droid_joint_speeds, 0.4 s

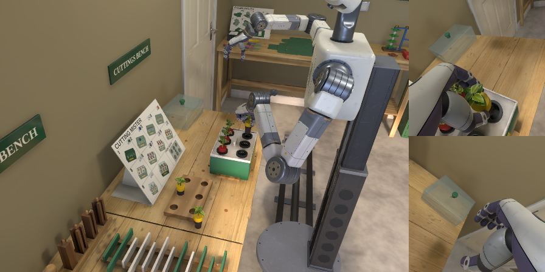R joints 101 85 -96 119 -108 64 -141, 500 -385 1180, 0 0 -100, 100 0 0, 65, tips 15 7 125, 21 87 125, 4 87 125, -12 88 122, -27 88 109. L joints 17 16 -52 124 23 -78 29, 358 -72 991, -13 -22 -97, -77 64 -4, 29, tips 15 -24 124, 24 -67 125, 6 -67 125, -10 -42 56, -22 -41 51. Torso joints 841. Base. Camera 227 1280 1771, 21 -81 -54, -96 -26 2

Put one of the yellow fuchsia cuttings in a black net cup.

[0.00, 0.01, 0.00, -0.01, 0.01, -0.01, -0.02, 0.32, 0.000, 0.000, 0.000, 0.000, 0.000, 0.000, 0.000, 0.000, 0.000, 0.000, 0.000, 0.000, 0.000, 0.000, 0.000, -0.01, -0.03, -0.03, -0.06, -0.04, 0.04, 0.00, 0.85, 0.000, 0.000, 0.000, 0.000, 0.000, 0.000, 0.000, 0.000, 0.000, 0.000, 0.000, 0.000, 0.000, 0.000, 0.000, 0.000, 0.000, 0.000, 0.000]
